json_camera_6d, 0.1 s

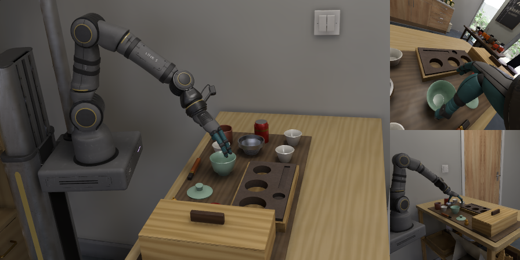R 77 46 1455, 37 79 49, 34 37 -86, 81, tips 13 -16 100, 18 94 101, 3 95 102. Base. Camera 767, -8 -90 -42
{"arm": {"position": [0.077, 0.046, 1.455], "rotation": [0.865, -0.483, 0.137, 0.345, 0.372, -0.862], "gripper": 0.081, "thumb": [0.013, -0.016, 0.100], "index": [0.018, 0.094, 0.101], "middle": [0.003, 0.095, 0.102]}, "base": [0.000, 0.000, 0.000]}

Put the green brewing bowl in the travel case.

{"arm": {"position": [0.078, 0.052, 1.460], "rotation": [0.865, -0.483, 0.138, 0.345, 0.372, -0.862], "gripper": 0.081, "thumb": [0.013, -0.016, 0.100], "index": [0.018, 0.094, 0.101], "middle": [0.003, 0.095, 0.102]}, "base": [0.000, 0.000, 0.000]}
